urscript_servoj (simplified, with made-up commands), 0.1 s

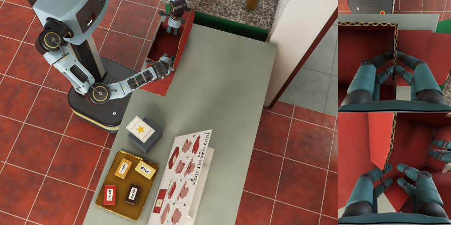R joints 55 19 -85 80 85 -50 -47, 432 85 28, -8 60 -80, -11 79 60, 9, tips 18 -13 131, 19 13 131, -19 13 131, -19 -13 131. L joints 17 58 -41 112 57 -89 -41, 365 278 19, -9 -1 -100, -15 99 0, 0, tips 18 6 130, 19 -7 130, -19 -5 130, -19 8 130. Torso joints 757. Base. Camera 834 -701 1685, -16 31 -94, 89 45 0
right: servoj([0.9651, 0.3289, -1.4821, 1.3933, 1.4910, -0.8690, -0.8271])
right: rq_move(234)
right: set_thumb([0.018, -0.013, 0.131])
right: set_index([0.019, 0.013, 0.131])
right: set_middle([-0.019, 0.013, 0.131])
right: set_ring([-0.019, -0.013, 0.131])
left: servoj([0.3009, 1.0039, -0.7154, 1.9583, 1.0028, -1.5458, -0.7210])
left: rq_move(255)
left: set_thumb([0.018, 0.006, 0.130])
left: set_index([0.019, -0.007, 0.130])
left: set_middle([-0.019, -0.005, 0.130])
left: set_ring([-0.019, 0.008, 0.130])
set_torso([0.757])
set_base([0.000, 0.000, 0.0000])

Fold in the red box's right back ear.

right: servoj([0.9671, 0.3855, -1.4856, 1.4341, 1.5103, -0.8655, -0.8465])
right: rq_move(233)
right: set_middle([-0.019, 0.015, 0.131])
left: servoj([0.3028, 0.9970, -0.7192, 1.9502, 1.0005, -1.5467, -0.7225])
left: set_thumb([0.018, -0.017, 0.116])
left: set_index([0.019, 0.028, 0.103])
left: set_middle([-0.019, 0.026, 0.108])
left: set_ring([-0.019, -0.023, 0.109])
set_base([0.000, 0.000, 0.0001])
